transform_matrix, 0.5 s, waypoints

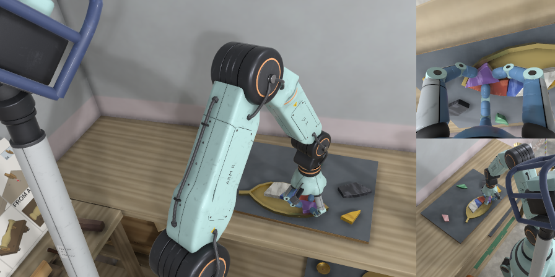R 344 -223 34, 0 0 -100, 79 61 0, 30, tips 0 -24 133, 18 11 132, -21 12 133. Base. Camera -402 -207 900, 74 25 -62, 22 -97 -13
matrix: -0.608 0.794 0.001 0.344 0.794 0.608 0.003 -0.223 0.002 0.002 -1.000 0.034; gripper: 0.030; thumb: 0.000 -0.024 0.133; index: 0.018 0.011 0.132; middle: -0.021 0.012 0.133
base: 0.000 0.000 0.000

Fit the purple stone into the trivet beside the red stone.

matrix: -0.607 0.794 0.001 0.344 0.794 0.607 0.002 -0.223 0.001 0.002 -1.000 0.034; gripper: 0.038; thumb: 0.000 -0.028 0.133; index: 0.023 0.014 0.132; middle: -0.024 0.014 0.133
